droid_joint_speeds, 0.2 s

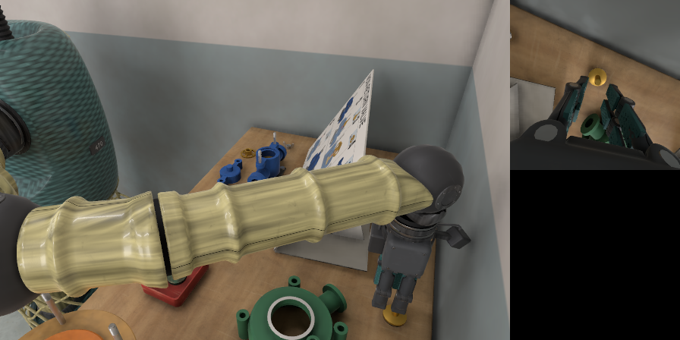R joints 104 37 73 72 103 86 -141, 919 -278 70, 0 0 -100, -11 -99 0, 34. Torso joints 464. Camera 798 -665 569, -20 79 -58, 97 22 -4

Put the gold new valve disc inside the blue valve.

[-0.02, -0.02, 0.00, -0.04, 0.00, -0.01, -0.02, 0.75, 0.000]
